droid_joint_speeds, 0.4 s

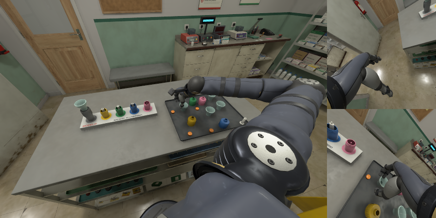R joints 91 96 -100 126 48 -63 65, 436 -454 132, 3 -4 -100, 91 -41 4, 40, tips 15 19 124, 24 74 125, 6 74 125, -10 40 66, -21 39 60. L joints -30 68 72 118 84 -98 7, 349 505 295, 0 0 -100, -100 0 0, 96, tips 15 12 123, 21 -106 124, 4 -106 125, -13 -107 122, -28 -104 102. Torso joints 730. Base. Head -41 45. Camera 112 -53 585, 54 -46 -70, -65 -76 0

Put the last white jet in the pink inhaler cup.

[0.03, 0.73, -0.03, -0.01, 0.32, 0.39, -0.76, 0.58, 0.000, 0.000, 0.000, 0.000, 0.000, 0.000, 0.000, 0.000, 0.000, 0.000, 0.000, 0.000, 0.000, 0.000, 0.000, 0.00, 0.01, 0.00, -0.01, 0.00, 0.00, 0.00, 0.00, 0.000, 0.000, 0.000, 0.000, 0.000, 0.000, 0.000, 0.000, 0.000, 0.000, 0.000, 0.000, 0.000, 0.000, 0.000, -0.003, 0.000, 0.000, 0.000, 0.00, 0.00]
